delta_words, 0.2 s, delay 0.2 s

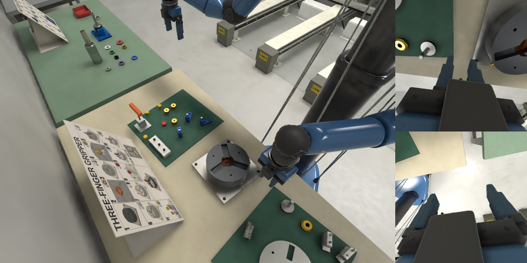R -136 536 968, 0 100 0, -58 0 81, 94. L 199 639 259, -1 100 0, -58 -1 81, 29. Base. Camera 763, -4 82 57, 100 5 0

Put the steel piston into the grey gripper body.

R right 0 L right 70 down 8 near 51 tipaway 0 B500500500
